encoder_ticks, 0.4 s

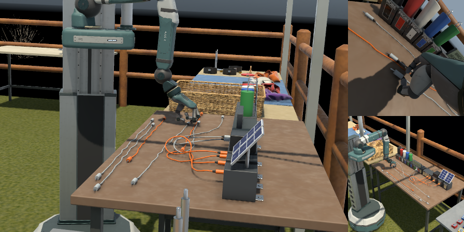R joints -69 72 112 -41 3, 208 438 11, -3 1 -100, 39 92 0, 11, tips 17 28 106, 17 66 108, 6 43 74. Torso joints 839. Base. Camera 2331 81 498, -97 14 -21, 13 99 4
1260,2862,3325,1585,2079,11,17,28,106,17,66,108,6,43,74,839,0,0,2048

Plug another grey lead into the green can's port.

1249,2891,3299,1581,2083,11,17,29,106,17,65,107,6,44,74,839,0,0,2048
